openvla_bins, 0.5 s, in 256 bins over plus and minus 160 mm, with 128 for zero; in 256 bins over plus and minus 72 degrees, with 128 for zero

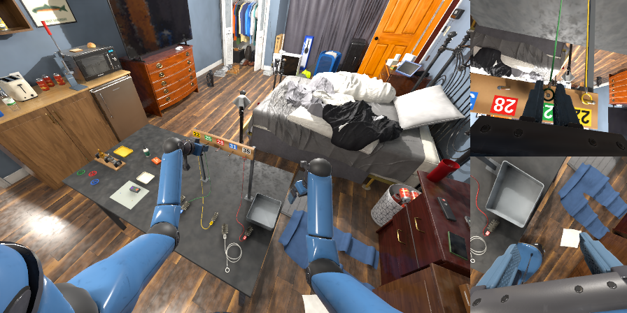R 293 180 798, 2 61 79, 96 -22 15, 94. L -156 -44 895, 35 -4 93, -89 -31 32, 19. Base. Camera 975, 0 -72 -69

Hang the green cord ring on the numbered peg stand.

128 128 128 128 128 128 255 135 122 141 128 128 128 120 128 128 128
